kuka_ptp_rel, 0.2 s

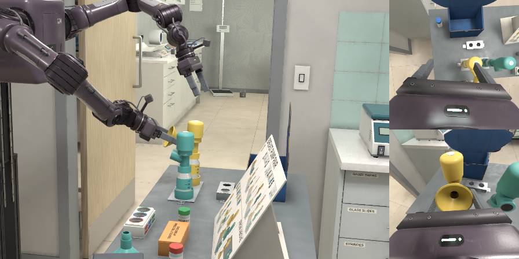R joints 69 28 -116 102 22 -53 -98, 547 37 1029, 83 34 -45, 38 -93 -1, 78. L joints 117 35 -118 96 -59 -1 -37, 616 153 1183, 44 -6 -89, -14 -99 0, 100. Torso joints 891. Base. Camera 920 -1736 1471, -16 96 -22, 98 17 3

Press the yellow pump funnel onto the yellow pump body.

R: PTP_REL {A1 0.07, A2 -1.58, A3 -2.38, A4 -0.57, A5 4.61, A6 -1.96, A7 -1.44}
R: GRIP(66.1)
L: PTP_REL {A1 0.03, A2 0.03, A3 0.01, A4 0.07, A5 -0.02, A6 -0.02, A7 0.03}
